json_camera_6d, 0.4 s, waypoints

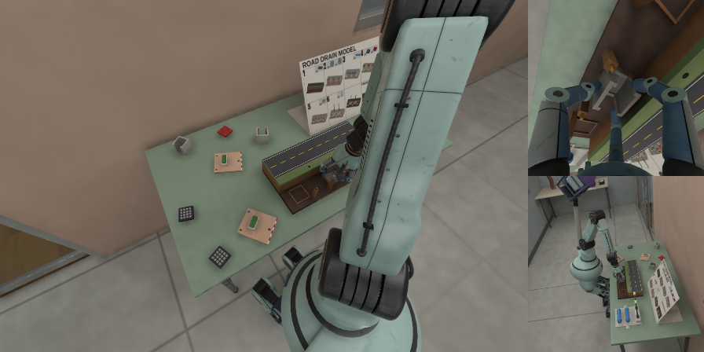R 259 -19 780, -9 42 90, -52 -80 32, 52, tips 0 -32 146, 30 18 146, -30 18 146. Base. Camera 704, 0 -55 -84
{"arm": {"position": [0.259, -0.019, 0.780], "rotation": [-0.852, 0.435, -0.292, -0.515, -0.796, 0.318], "gripper": 0.052, "thumb": [0.000, -0.032, 0.146], "index": [0.030, 0.018, 0.146], "middle": [-0.030, 0.018, 0.146]}, "base": [0.000, 0.000, 0.000]}

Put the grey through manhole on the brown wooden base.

{"arm": {"position": [0.259, -0.019, 0.780], "rotation": [-0.854, 0.434, -0.287, -0.513, -0.796, 0.321], "gripper": 0.067, "thumb": [0.000, -0.042, 0.146], "index": [0.038, 0.022, 0.147], "middle": [-0.038, 0.022, 0.147]}, "base": [0.000, 0.000, 0.000]}
